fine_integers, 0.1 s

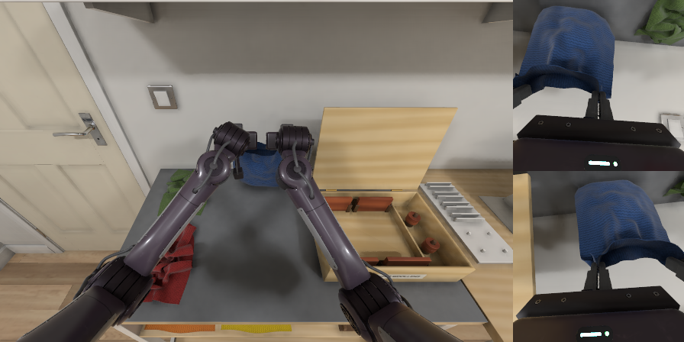R 713 -83 1072, 83 0 -56, 1 100 1, 2. L 715 53 1074, 83 -1 -56, 1 100 0, 2. Base. Head 0 42. Camera 141 0 1463, 74 0 -67, 0 -100 0
71335,-8321,107194,105,21689,19,218,71477,5306,107359,85,21667,-35,202,0,0,0,-10,7338

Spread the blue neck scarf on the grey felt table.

71773,-8346,108754,100,21319,21,88,71905,5286,108878,89,21317,-30,0,12,3,0,-1,7343
